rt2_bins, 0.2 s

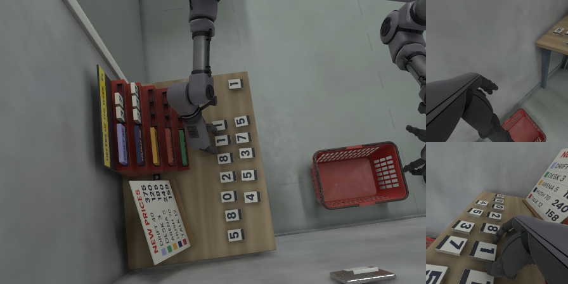R 345 -290 13, -9 45 -89, 99 10 -5, 26, tips 16 18 125, 23 75 126, 5 44 74, -11 40 66, -27 38 59. L 334 257 187, -17 -8 -98, -98 -10 18, 96, tips 15 12 123, 26 -105 124, 5 -106 125, -16 -106 122, -40 -102 103. Base. Camera 590 -263 1101, -22 -3 -98, -13 99 0

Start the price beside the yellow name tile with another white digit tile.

0 128 128 128 128 128 128 202 127 131 128 128 123 128 128 128 128 128 128 128 128 128 128 128 128 128 128 128 128 0 128 128 128 128 128 128 128 128 128 128 128 128 128 128 128 128 128 128
